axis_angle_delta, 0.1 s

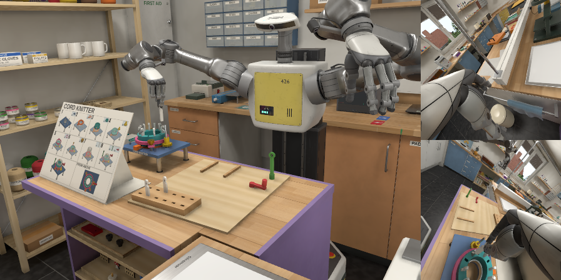R 466 -344 1086, 5 6 -100, 44 89 7, 0, tips 17 41 134, 18 58 135, 7 48 69, -11 46 61. L 680 463 1196, 0 0 -100, -72 -69 0, 104, tips 9 10 133, 25 -112 135, 7 -113 135, -11 -113 131. Base. Camera 1480 651 1362, -77 -57 -30, -58 81 -5

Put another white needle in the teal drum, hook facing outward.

right position: -0.8 -0.9 -2.6; rotation: 0.05 0.09 -0.99 8.6; thumb: 0.2 1.0 -0.3; index: 0.1 -1.0 -0.4; middle: 0.0 0.0 -0.1; ring: -0.1 0.0 -0.1
left position: 0.0 0.0 0.0
base: 0.0 0.0 0.0
